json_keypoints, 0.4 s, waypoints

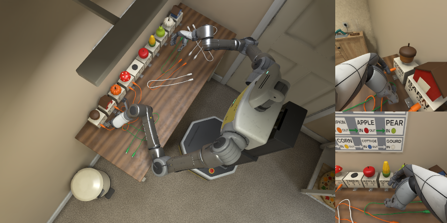R 599 -271 174, 18 51 -84, 94 -34 0, 40, tips 14 23 134, 25 79 135, 6 79 135, -11 80 131. L 715 315 76, 53 -10 -84, -19 -98 0, 24, tips 15 -23 122, 17 -78 123, 7 -47 80, -11 -43 71. Base. Camera 302 523 1513, 9 -28 -96, -87 -49 6
{"right": {"points": [576.6, -333.1, 274.4, 570.7, -261.3, 173.9, 626.8, -281.5, 173.8], "thumb": [14.0, 22.9, 134.2], "index": [24.7, 78.6, 135.2], "middle": [6.5, 78.9, 135.2], "ring": [-11.3, 79.6, 131.4]}, "left": {"points": [650.9, 327.1, 177.3, 710.4, 293.6, 76.2, 718.6, 336.8, 76.3], "thumb": [15.1, -22.5, 121.9], "index": [16.8, -78.3, 123.5], "middle": [6.6, -47.2, 80.3], "ring": [-10.6, -43.5, 71.2]}, "base": [0.0, 0.0, 0.000]}

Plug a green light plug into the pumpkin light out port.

{"right": {"points": [576.6, -333.6, 273.5, 570.8, -261.8, 173.0, 626.7, -281.9, 173.0], "thumb": [13.9, 23.2, 134.2], "index": [24.7, 78.7, 135.2], "middle": [6.5, 79.2, 135.2], "ring": [-11.3, 79.5, 131.4]}, "left": {"points": [630.9, 188.7, 199.8, 675.3, 136.2, 99.0, 698.1, 174.7, 98.9], "thumb": [14.8, -22.0, 121.8], "index": [17.3, -78.2, 123.5], "middle": [6.5, -47.2, 79.7]}}
